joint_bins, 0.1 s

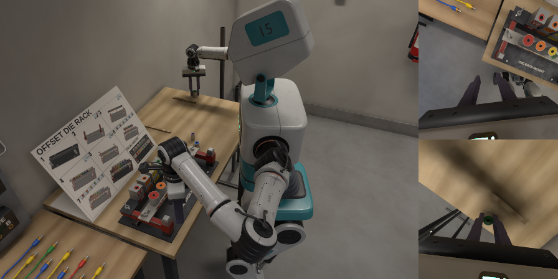R joints 82 84 -87 66 -89 86 -117, 384 -655 28, 0 0 -100, 99 17 0, 27. L joints 127 76 -103 122 -70 104 -122, 336 335 192, 0 0 -100, 18 -98 0, 47. Torso joints 312. Base. Camera 198 962 1004, 5 -77 -63, -100 -5 -1

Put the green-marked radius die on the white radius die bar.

130 129 130 133 126 132 131 0 128 128 128 128 128 128 128 93 128 128 128 128
